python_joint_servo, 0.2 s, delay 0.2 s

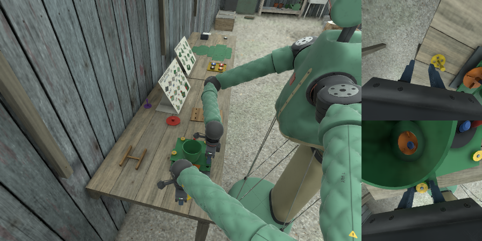R joints 59 7 -88 110 59 -98 100, 481 227 120, 0 0 -100, 1 -100 0, 39. L joints 70 80 -95 120 74 -70 54, 571 479 121, 0 -1 -100, 19 -98 1, 36. Torso joints 811. Base. Camera 484 890 944, 17 -73 -66, -97 -24 2
right.servo_j([1.023, 0.123, -1.542, 1.928, 1.034, -1.715, 1.749])
right.gripper.move(0.039)
left.servo_j([1.228, 1.388, -1.664, 2.087, 1.289, -1.223, 0.939])
left.gripper.move(0.036)
torso.move(0.811)
base.move(0.000, 0.000, 0.000)

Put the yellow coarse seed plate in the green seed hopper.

right.servo_j([1.035, 0.119, -1.523, 1.943, 1.054, -1.736, 1.758])
left.servo_j([1.228, 1.386, -1.664, 2.087, 1.288, -1.224, 0.941])
